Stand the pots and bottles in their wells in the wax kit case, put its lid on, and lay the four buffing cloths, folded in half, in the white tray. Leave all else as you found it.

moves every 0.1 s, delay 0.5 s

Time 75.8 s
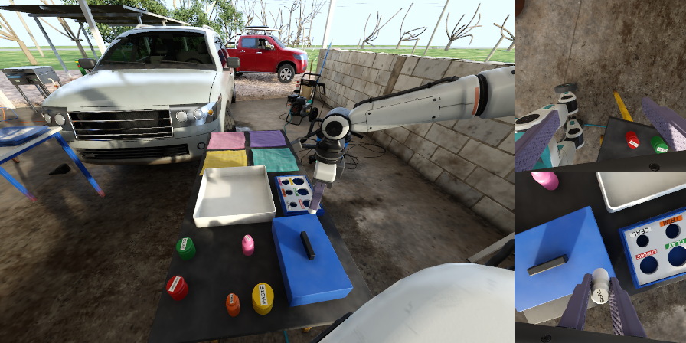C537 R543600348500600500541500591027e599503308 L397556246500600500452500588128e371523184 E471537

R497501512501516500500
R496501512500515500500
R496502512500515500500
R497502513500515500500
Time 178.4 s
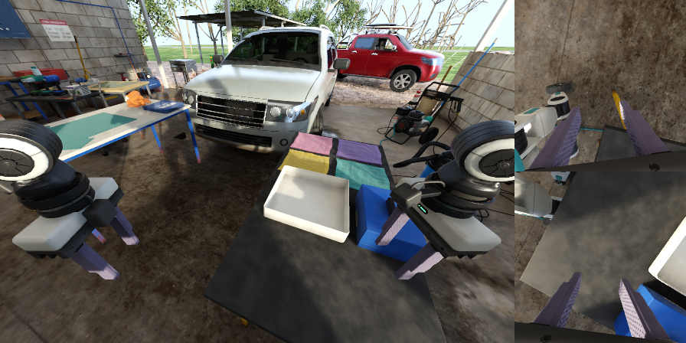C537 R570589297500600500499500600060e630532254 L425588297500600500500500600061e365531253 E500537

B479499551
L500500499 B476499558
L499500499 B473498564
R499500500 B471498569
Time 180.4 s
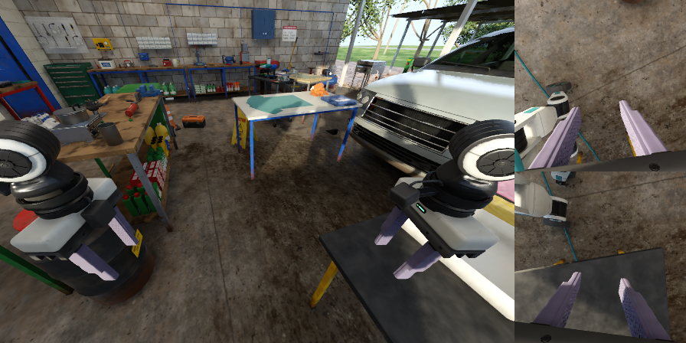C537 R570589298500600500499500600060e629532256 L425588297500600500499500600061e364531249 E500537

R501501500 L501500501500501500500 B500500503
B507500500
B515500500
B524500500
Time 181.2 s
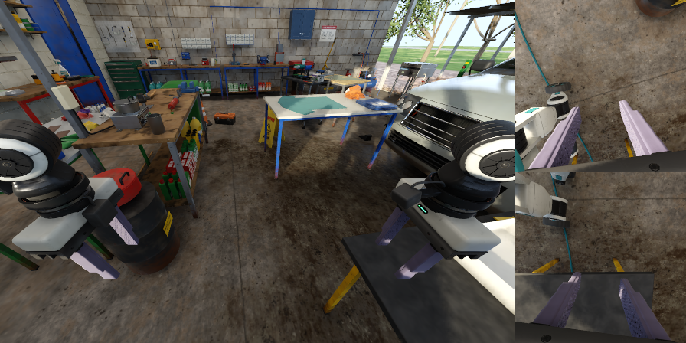C537 R570589298500600500499500600060e630532255 L425588297500600501500499600061e365531254 E500537

B556500500
B560500500
B564500500
B567500500
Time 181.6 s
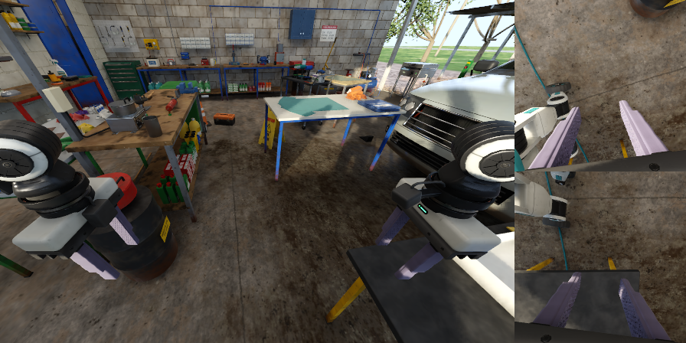C537 R570589297500600500499500600060e630532257 L425588297500600501500500600061e365531256 E500537

B569500501
B570500501
B570500500
B569500500
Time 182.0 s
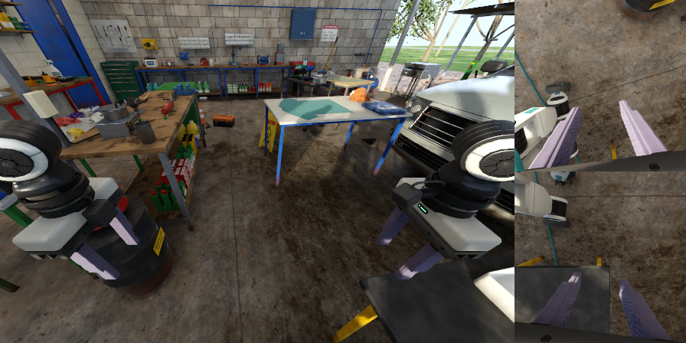C537 R570589297500600500499500600060e630532258 L425588297500600500500500600061e365531256 E500537

B567500500
B564500500
B561500500
B557500500
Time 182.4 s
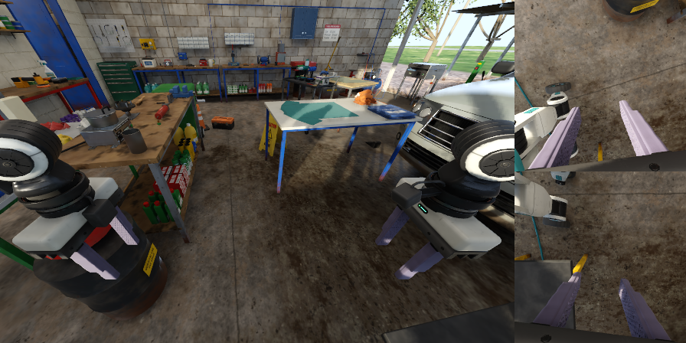C537 R570589297500600500499500600060e630532258 L425588297500600500500500600061e365531257 E500537

B552500500
B546500500
B539500500
B532500500
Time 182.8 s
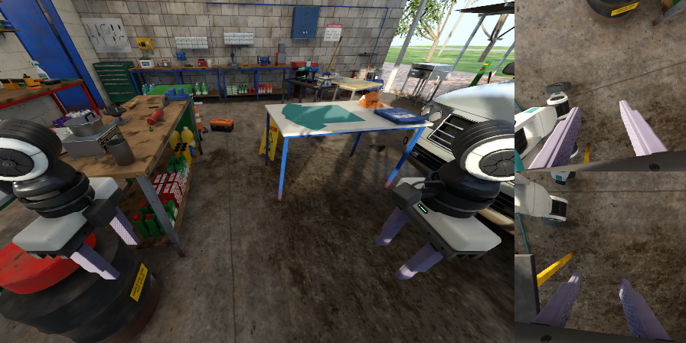C537 R570589297500600500499500600060e630532257 L425588297500600500500500600061e365531256 E500537

B525500500
B518500500
B510500500
B504500499
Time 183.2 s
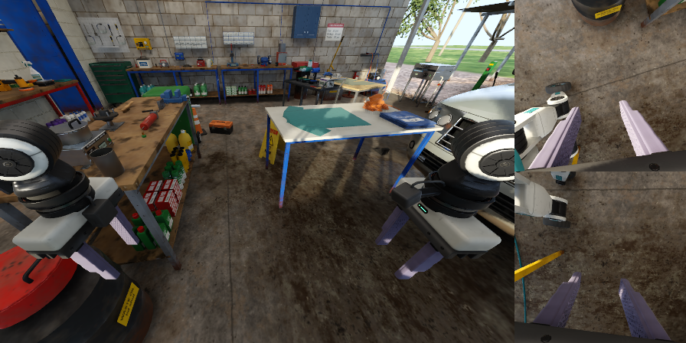C537 R570589297500600500499500600060e630532255 L425588297500600500500500600061e365531254 E500537

B504500495
B509500487
B516500479
B522500472
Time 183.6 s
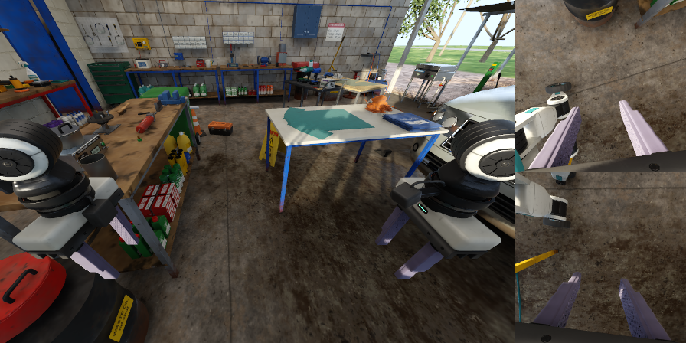C537 R570589297500600500499500600060e630532254 L425588297500600500500500600061e365531253 E500537

B527499465
B532499458
R501501500 L501500501 B537498452
B541498446
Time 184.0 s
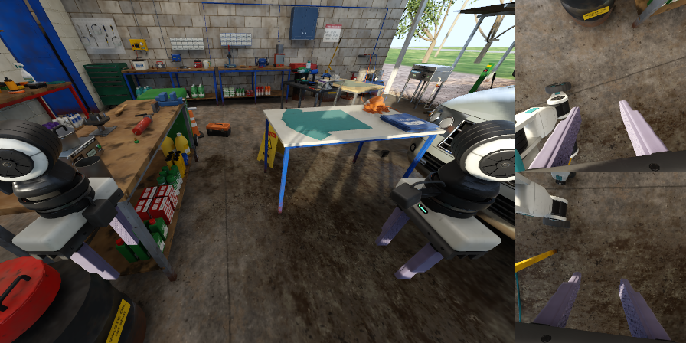C537 R570589298500600500499500600060e631532254 L425588297500600500500500600061e365531255 E500537

B545498441
B548497436
R500500500 B552497432
R501500500 L501500501 B555496428
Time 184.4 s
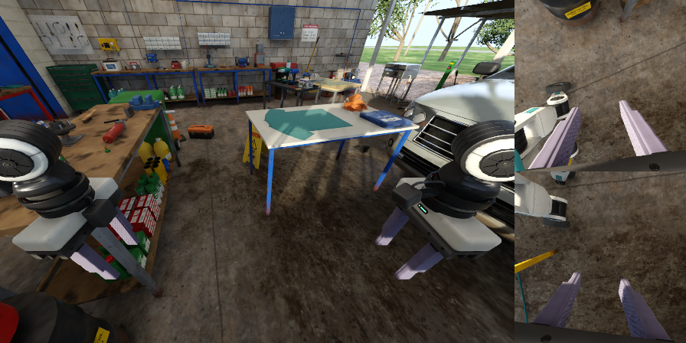C537 R570589297500600500499500600060e631532253 L425588297500600500500500600061e366531258 E500537

R501500500 B557496424
B559496421
B561496419
B562495418
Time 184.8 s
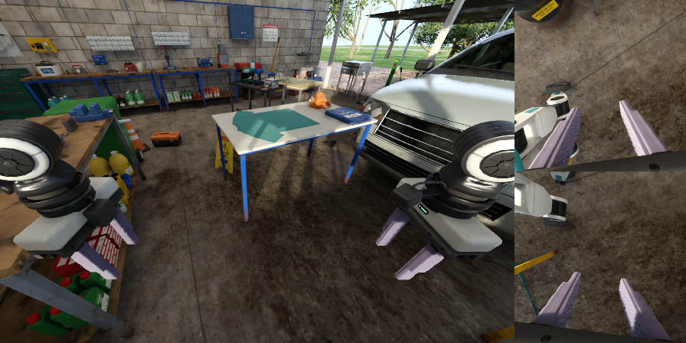C537 R570589297500600500499500600060e631532253 L425588297500600500500500600061e367531260 E500537

B562495418
B562495418
B562495418
B561495419
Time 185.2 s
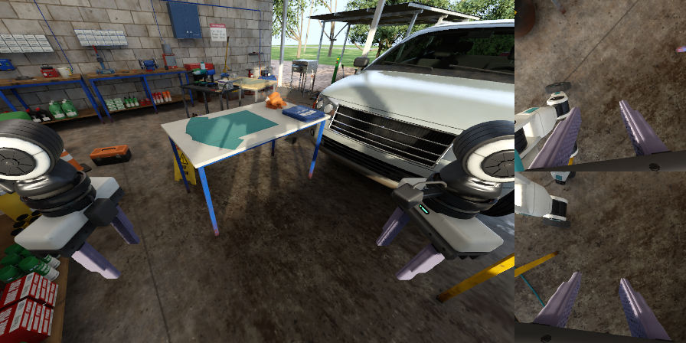C537 R570589297500600500499500600060e632532253 L425588298500600500500500600061e367531261 E500537

B559496422
B557496424
B555496427
B552497431
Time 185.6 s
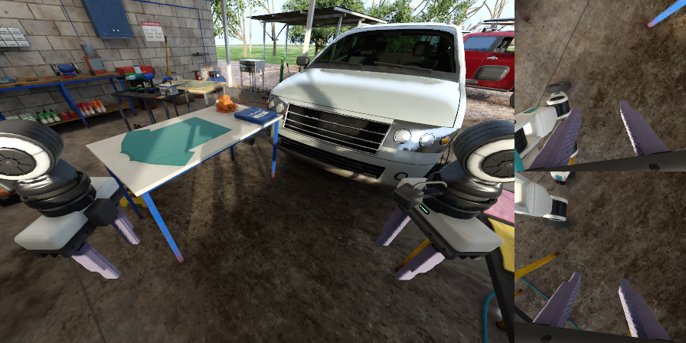C537 R570589297500600500499500600060e632532252 L425588297500600500500500600061e367531261 E500537

B548497436
L500500499 B545497441
B541498446
R500500500 B536499452
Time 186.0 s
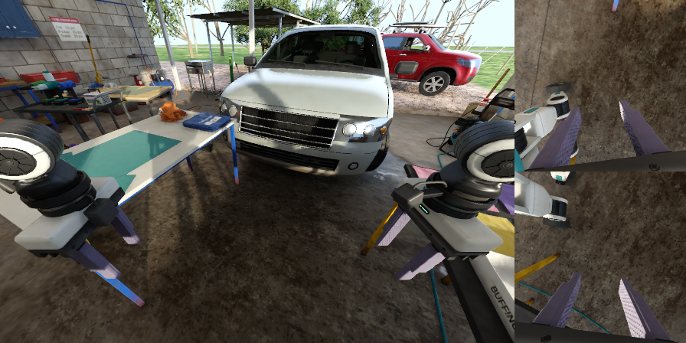C537 R570589297500600500499500600060e632532253 L425588297500600500500500600061e367531260 E500537

B531499458
B527499465
B522499472
L499500499 B516500479
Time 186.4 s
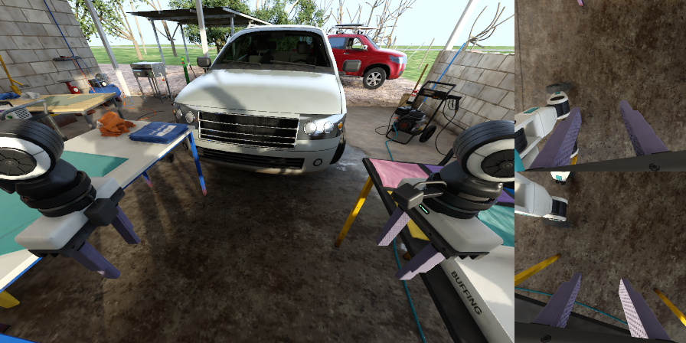C537 R570589297500600500499500600060e631532253 L425588297500600500500500600061e366531258 E500537

R499500500 B510500486
B505500493
B504500498
B509500500
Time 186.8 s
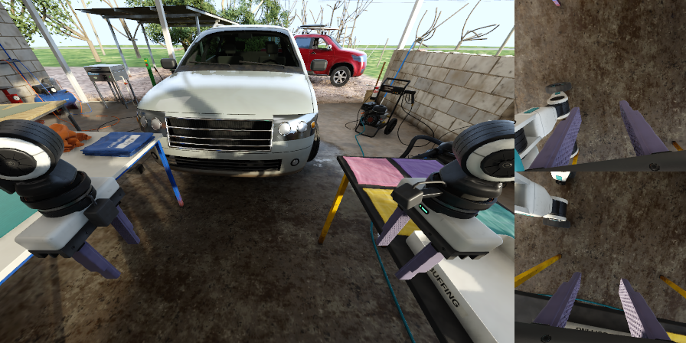C537 R570589297500600500499500600060e631532253 L425589297500600500500500600061e366531255 E500537

B518500500
B528500500
B536500500
B543500500
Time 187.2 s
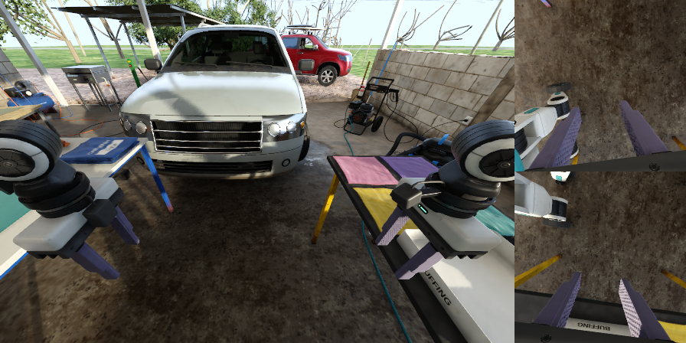C537 R570589297500600500499500600060e630532254 L425589297500600500500500600061e365531253 E500537

B550500500
B556500500
B560500499
B564500499
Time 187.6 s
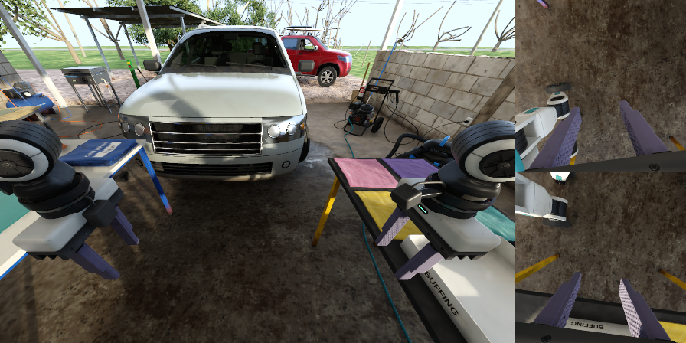C537 R570589297500600500499500600060e630532256 L425589297500600501500499600061e365531255 E500537

B567500500
B568500500
B569500500
B569500500
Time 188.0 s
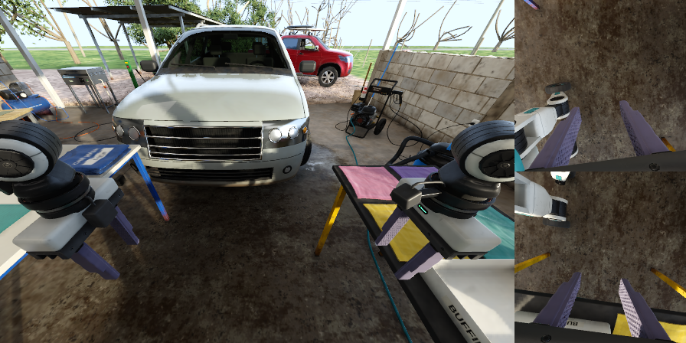C537 R570589297500600500499500600060e630532257 L425589297500600500500500600061e365531256 E500537

B567500500
B564500499
B560500499
B555500500
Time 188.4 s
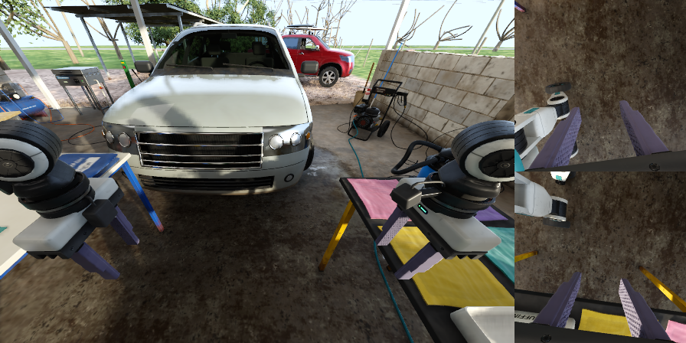C537 R570589297500600500499500600060e630532257 L425589297500600500500500600061e365531256 E500537

B549500500
B542500500
B535500500
B528500500
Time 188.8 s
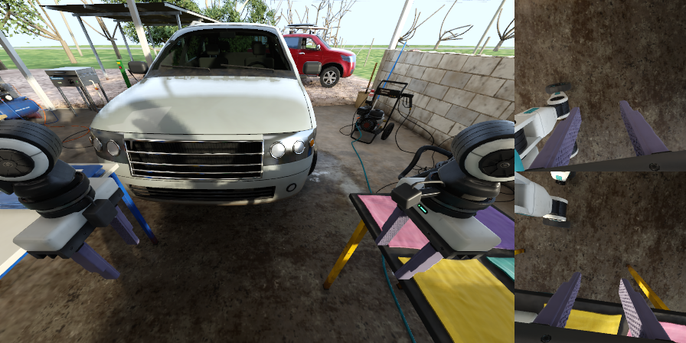C537 R570589297500600500499500600060e630532257 L425589297500600500500500600061e365531256 E500537

B519500500
B510500500
B503500499
B501500494
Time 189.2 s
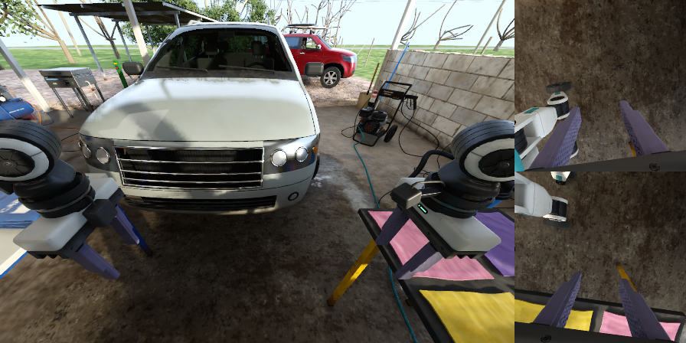C537 R570589297500600500499500600060e630532255 L425589297500600500500500600061e365531254 E500537

B503500488
B506500481
B508500474
B510500467
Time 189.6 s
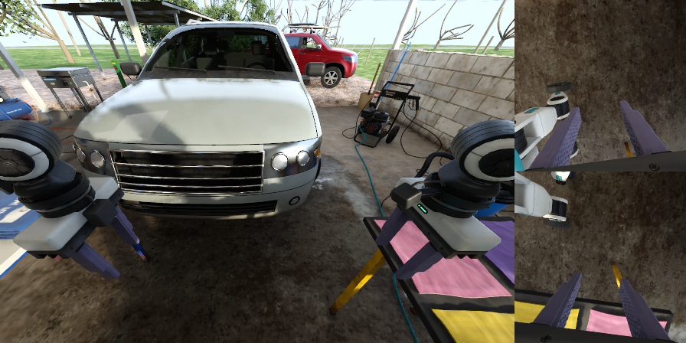C537 R570589297500600500499500600060e630532253 L425589297500600500500500600061e365531253 E500537

B511500461
R501500500 B513499455
L501500501 B514499450
B516499445
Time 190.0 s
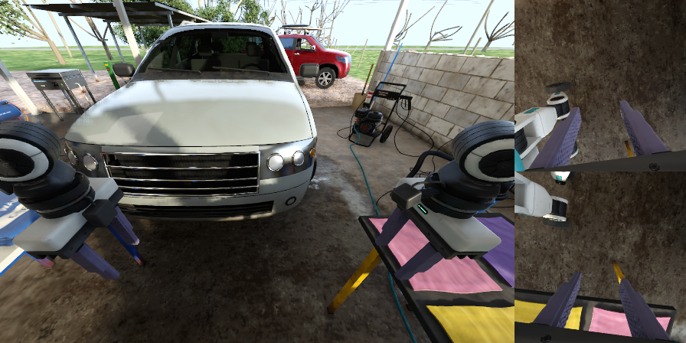C537 R570589297500600500499500600060e631532253 L425589297500600500500500600061e366531255 E500537

B517499440
B518499435
B519499431
B520499427
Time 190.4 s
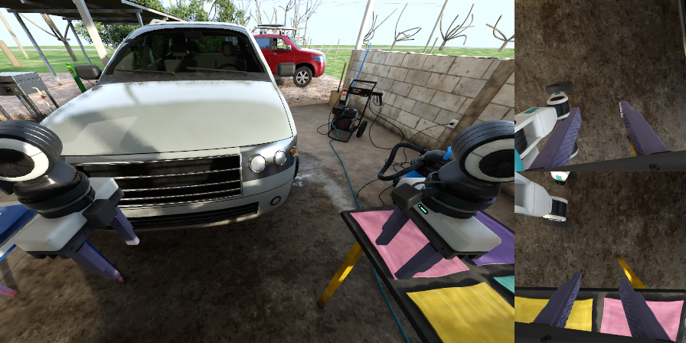C537 R570589297500600500499500600060e631532252 L425589297500600500500500600061e366531256 E500537

R500500499 B521499424
B522498421
B523498420
B523498418
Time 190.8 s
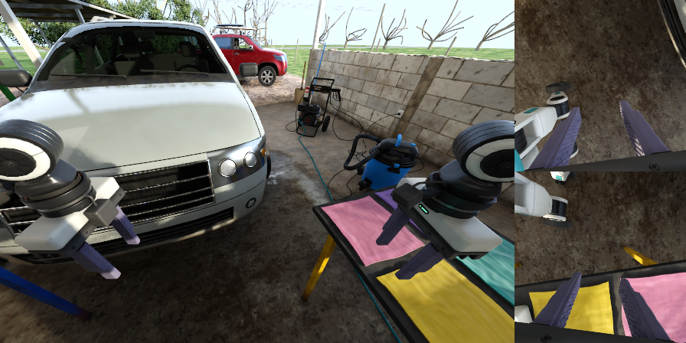C537 R570589297500600500499500600060e631532251 L425589297500600500500500600061e366531258 E500537

B523498417
B523498417
R501500500 B523499417
B523499418
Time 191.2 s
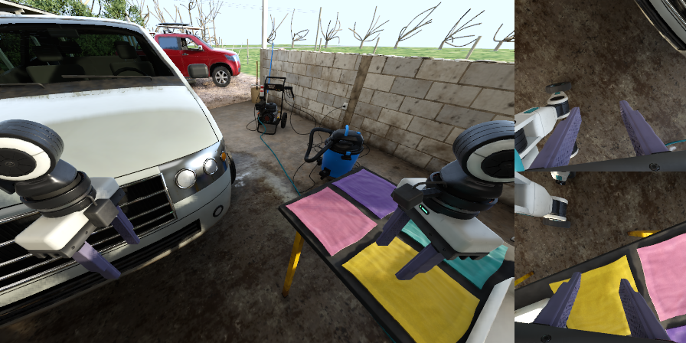C537 R570589297500600500499500600060e632532250 L425589297500600500500500600061e367531258 E500537

B523498419
B522498421
B521498423
B520499427
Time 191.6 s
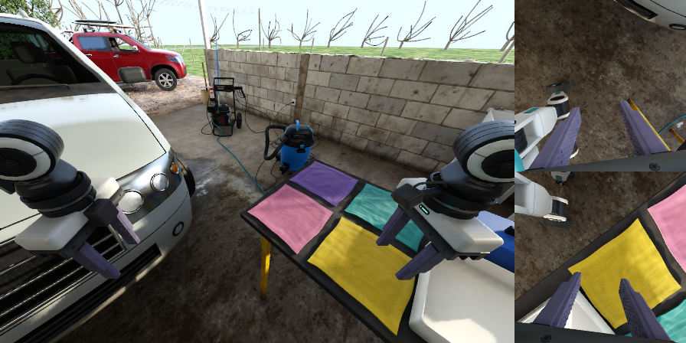C537 R570589297500600500499500600060e631532250 L425589297500600500500500600061e367531259 E500537

B520499430
B519499434
B517499438
R500500500 B516499443
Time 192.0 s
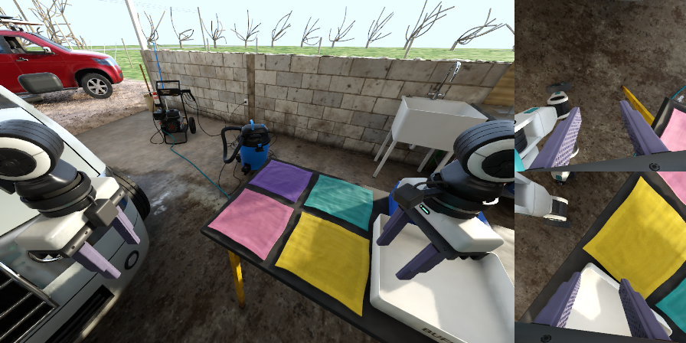C537 R570589297500600500499500600060e631532250 L425589297500600500500500600061e366531258 E500537

B514499449
B513499454
B511500460
R500500500 B510500466
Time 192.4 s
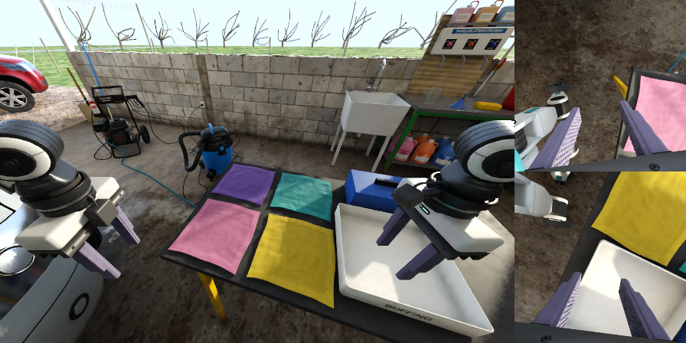C537 R570589297500600500499500600060e631532251 L425589297500600500500500600061e366531257 E500537

R499500500 L499500499 B508500472
B506500479
B504500486
R499500500 B502500493
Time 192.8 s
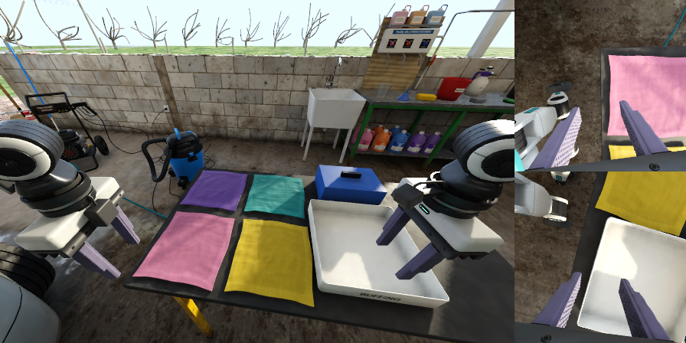C537 R570589297500600500499500600060e631532252 L425589297500600500500500600061e366531255 E500537

hold
hold
hold
hold
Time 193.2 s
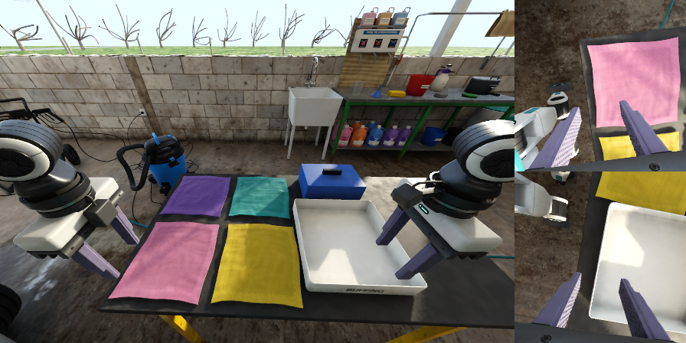C537 R570589297500600500499500600060e630532253 L425589297500600500500500600061e365531253 E500537

hold
B504500500
B516500499
B532500497
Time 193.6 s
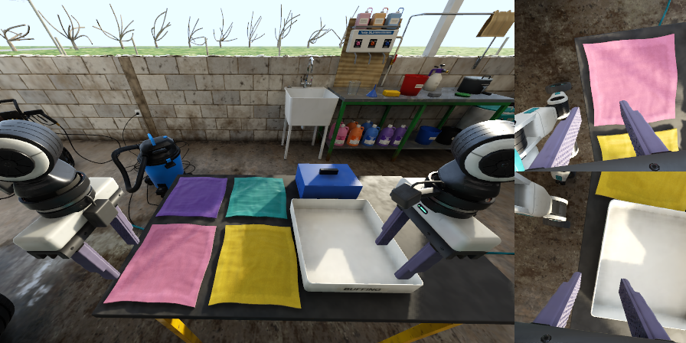C537 R570589297500600500499500600060e630532254 L425589297500600500500500600061e365531253 E500537

B545500496
B551500496
B550500496
B542500496
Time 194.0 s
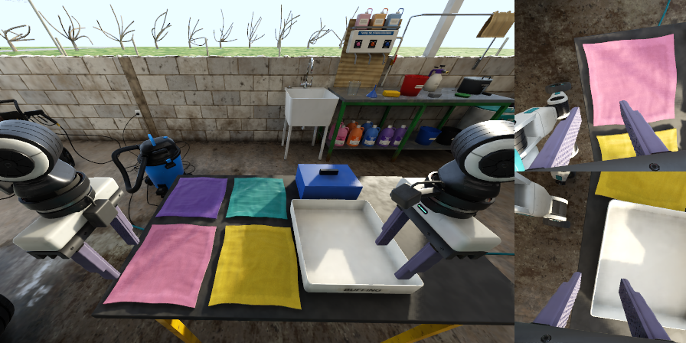C537 R570589298500600500499500600060e630532255 L425588297500600501500499600061e365531254 E500537

B528500497
B511500499
hold
hold
